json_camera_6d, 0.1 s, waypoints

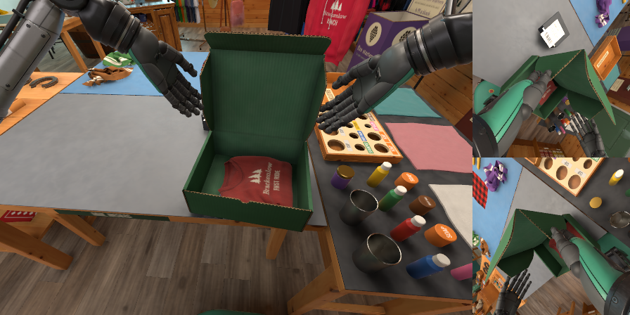R 140 -136 362, -93 -5 35, 31 39 87, 30, tips 56 104 74, 27 143 97, 4 153 102, -18 145 98, -40 123 85. L -50 -163 386, 98 20 9, 15 -33 -93, 30, tips 55 -104 74, 26 -145 94, 4 -153 103, -18 -145 97, -40 -123 85. Base. Head 6 40. Camera 503, -1 -68 -73
{"right": {"position": [0.140, -0.136, 0.362], "rotation": [0.178, -0.919, 0.350, 0.307, 0.390, 0.868], "gripper": 0.030, "thumb": [0.056, 0.104, 0.074], "index": [0.027, 0.143, 0.097], "middle": [0.004, 0.153, 0.102], "ring": [-0.018, 0.145, 0.098], "little": [-0.040, 0.123, 0.085]}, "left": {"position": [-0.050, -0.163, 0.386], "rotation": [0.154, -0.922, 0.355, 0.154, -0.332, -0.931], "gripper": 0.030, "thumb": [0.055, -0.104, 0.074], "index": [0.026, -0.145, 0.094], "middle": [0.004, -0.153, 0.103], "ring": [-0.018, -0.145, 0.097], "little": [-0.040, -0.123, 0.085]}, "base": [0.000, 0.000, 0.000], "head": [0.097, 0.701]}

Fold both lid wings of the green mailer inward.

{"right": {"position": [0.145, -0.168, 0.379], "rotation": [0.242, -0.851, 0.466, 0.338, 0.524, 0.782], "gripper": 0.030, "thumb": [0.056, 0.104, 0.074], "index": [0.027, 0.142, 0.098], "middle": [0.004, 0.153, 0.102], "ring": [-0.018, 0.144, 0.099], "little": [-0.040, 0.123, 0.086]}, "left": {"position": [-0.040, -0.200, 0.406], "rotation": [0.109, -0.870, 0.480, 0.243, -0.445, -0.862], "gripper": 0.030, "thumb": [0.056, -0.103, 0.075], "index": [0.027, -0.143, 0.097], "middle": [0.004, -0.153, 0.102], "ring": [-0.018, -0.145, 0.097], "little": [-0.040, -0.123, 0.085]}, "base": [0.000, 0.000, 0.000], "head": [0.097, 0.701]}
